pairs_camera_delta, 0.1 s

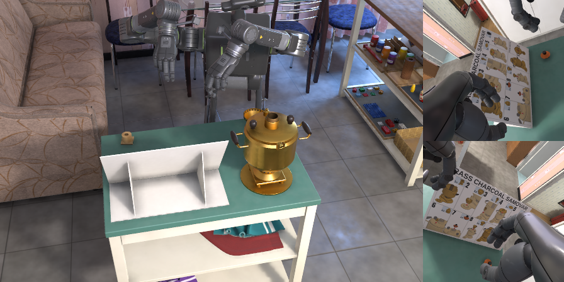R -145 -241 1705, 1 77 64, -8 64 -77, 33, tips 15 23 124, 23 71 125, 6 71 126, -10 40 66, -21 39 59. L 21 -179 1664, 0 77 63, 76 -41 51, 33, tips 15 -23 124, 24 -71 126, 7 -71 126, -10 -40 66, -21 -39 60. Base. Camera 1975, 0 -77 -63

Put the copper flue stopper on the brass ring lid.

R: position x=+1 y=-1 z=+0 rotation rx=+0.0 ry=-0.1 rz=+0.1 grip=+1 thumb thumb_x=+0 thumb_y=+0 thumb_z=+0 index index_x=+0 index_y=+0 index_z=+0 ring ring_x=+0 ring_y=+0 ring_z=+0 little little_x=-1 little_y=+0 little_z=+0 | L: position x=+1 y=+0 z=+0 rotation rx=+0.0 ry=-0.1 rz=+0.1 grip=+1 thumb thumb_x=+0 thumb_y=-1 thumb_z=+0 index index_x=+0 index_y=+0 index_z=+0 middle middle_x=+0 middle_y=-1 middle_z=+0 ring ring_x=+0 ring_y=+0 ring_z=+0 little little_x=+0 little_y=+1 little_z=-1 | base forward=+10 left=-56 turn_left=-4.2
